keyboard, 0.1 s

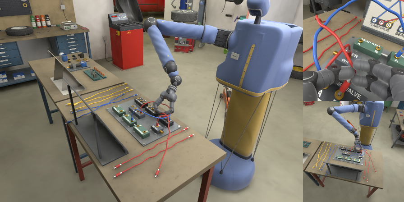R 63 744 1089, -42 57 -71, -89 -8 46, 0, tips 0 -10 158, 15 8 159, -15 7 159. Base. Camera 830, 1 51 86, 100 -1 0

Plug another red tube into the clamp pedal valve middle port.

> d2 w1
